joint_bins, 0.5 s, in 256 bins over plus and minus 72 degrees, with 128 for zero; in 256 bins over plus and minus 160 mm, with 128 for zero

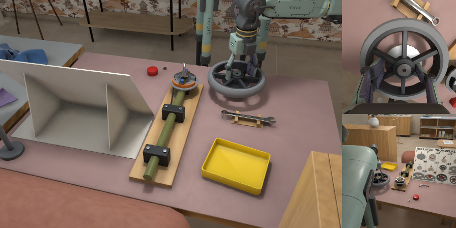R joints -49 102 71 126 69 98 87, 568 -107 885, 0 0 -100, 20 -98 0, 73. Torso joints 565. Base. Camera 1403 -389 1459, -75 4 -66, 7 100 -3

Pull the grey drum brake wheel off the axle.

127 125 134 131 134 125 128 178 128 128 128 128
